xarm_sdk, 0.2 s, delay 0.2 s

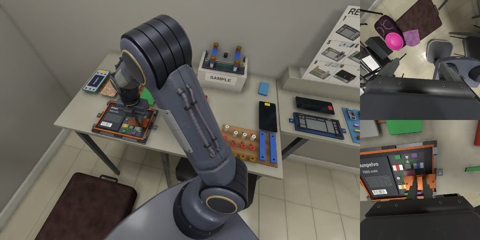R 478 -150 56, 0 -1 -100, -78 -63 1, 13. L 276 406 365, 0 0 -100, 0 -100 0, 110. Base. Head -36 56. Camera 30 -41 674, 46 -33 -83, -59 -81 0
right.set_servo_cartesian([477.9, -149.7, 56.4, 179.7, -0.2, -50.9])
right.set_gripper_position(101)
left.set_servo_cartesian([276.3, 406.3, 364.8, 179.9, 0.1, 0.0])
left.set_gripper_position(850)
base.move(0.0, 0.0, 0.0)
head.move(-36.1, 55.6)

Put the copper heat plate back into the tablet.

right.set_servo_cartesian([506.3, -137.9, 44.9, 180.0, -0.1, -50.4])
right.set_gripper_position(0)
left.set_servo_cartesian([276.1, 406.5, 364.7, 179.9, 0.1, 0.0])
